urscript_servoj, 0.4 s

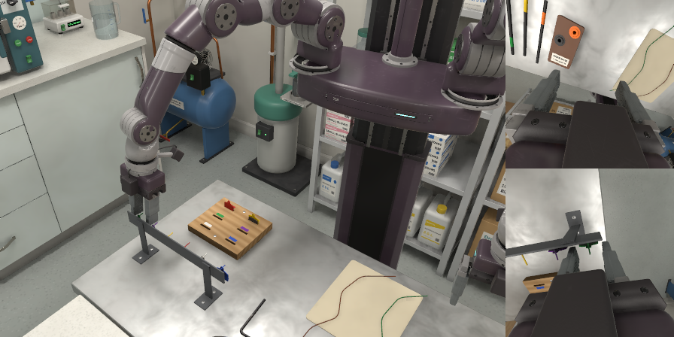R joints 24 61 13 68 0 31 -14, 537 -398 91, 10 -5 -99, -18 -98 3, 40. L joints 16 45 18 83 0 34 -16, 496 311 145, 0 0 -100, 0 -100 0, 94. Torso joints 881. Base. Camera 1103 186 781, -71 -38 -59, -47 88 0
servoj([0.4151, 1.0706, 0.2297, 1.1923, 0.0012, 0.5330, -0.2365]) # right
rq_move(145) # right
servoj([0.2769, 0.7917, 0.3163, 1.4442, 0.0010, 0.5893, -0.2777]) # left
rq_move(0) # left
set_torso([0.881])
set_base([0.000, 0.000, 0.0000])

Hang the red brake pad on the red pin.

servoj([0.4177, 0.8726, 0.3776, 1.4675, 0.0256, 0.3017, -0.2614]) # right
set_base([0.000, 0.000, -0.0001])
